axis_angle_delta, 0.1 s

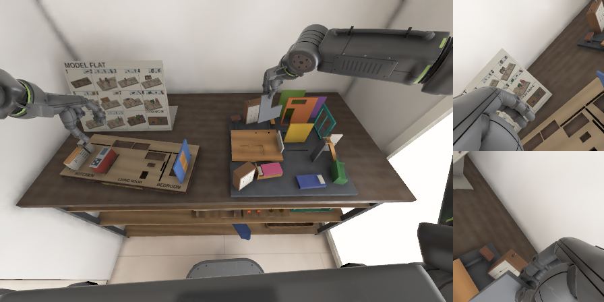R 610 -174 257, 2 -3 -100, 97 25 2, 0, tips 12 33 104, 20 45 105, 6 45 105, -9 36 47, -18 35 43. L 442 310 293, -1 0 -100, -99 17 0, 48, tips 12 -9 104, 20 -69 106, 5 -70 105, -8 -34 56, -18 -32 50. Base. Camera 128 -3 584, 61 -4 -79, -6 -100 0

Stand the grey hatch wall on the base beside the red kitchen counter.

right position: 2.7 7.0 -1.6; rotation: -0.08 -0.18 0.98 8.2; thumb: 0.6 3.1 -1.8; index: -0.4 -1.6 -0.8; middle: -0.3 -1.5 -0.9; ring: 0.0 0.0 0.0; little: 0.1 -0.1 0.1
left position: 0.0 0.0 0.0; gripper: 4.8; thumb: 0.0 0.0 0.0; index: -0.1 0.0 0.0; middle: 0.0 0.0 0.0; ring: 0.0 0.0 0.0; little: 0.0 0.0 -0.1
base: 0.0 0.0 0.0
